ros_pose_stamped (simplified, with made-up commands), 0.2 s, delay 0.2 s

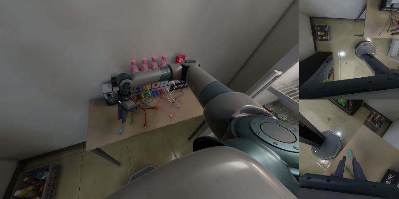R 473 -17 132, -12 30 -95, 93 36 0, 27. L 406 477 505, -12 -4 -99, 3 -100 3, 128. Base. Head -27 50. Camera 124 -33 684, 58 -29 -76, -45 -89 0
right_pose: {position: {x: 0.4725, y: -0.0172, z: 0.1317}, orientation: {x: -0.558, y: -0.813, z: -0.091, w: 0.136}}
right_gripper: {position: 0.0268}
left_pose: {position: {x: 0.4055, y: 0.4773, z: 0.5048}, orientation: {x: 0.998, y: 0.012, z: -0.058, w: 0.017}}
left_gripper: {position: 0.1280}
base: {forward: 0.0000, left: 0.0000, turn_left: 0.000}
head: {pan: -0.465, tilt: 0.867}

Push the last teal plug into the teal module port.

right_pose: {position: {x: 0.4686, y: 0.0208, z: 0.0705}, orientation: {x: -0.358, y: -0.919, z: -0.060, w: 0.154}}
left_pose: {position: {x: 0.4057, y: 0.4777, z: 0.5045}, orientation: {x: 0.998, y: 0.012, z: -0.059, w: 0.017}}
base: {forward: 0.0001, left: 0.0000, turn_left: 0.000}
